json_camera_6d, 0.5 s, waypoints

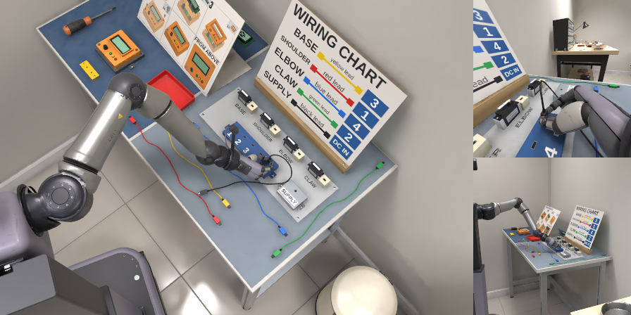R 94 12 1360, 61 -20 77, 64 70 -32, 2, tips 14 29 105, 13 50 105, 6 37 53, -8 36 47. Base. Camera 1286, 2 -42 -91
{"arm": {"position": [0.094, 0.012, 1.360], "rotation": [0.476, -0.688, -0.548, 0.638, 0.699, -0.323], "gripper": 0.002, "thumb": [0.014, 0.029, 0.105], "index": [0.013, 0.050, 0.105], "middle": [0.006, 0.037, 0.053], "ring": [-0.008, 0.036, 0.047]}, "base": [0.000, 0.000, 0.000]}

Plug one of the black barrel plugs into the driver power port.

{"arm": {"position": [0.094, 0.013, 1.364], "rotation": [0.485, -0.688, -0.540, 0.638, 0.700, -0.319], "gripper": 0.000, "thumb": [0.014, 0.047, 0.097], "index": [0.017, 0.032, 0.097], "middle": [0.006, 0.037, 0.054], "ring": [-0.008, 0.036, 0.048]}, "base": [0.000, 0.000, 0.001]}
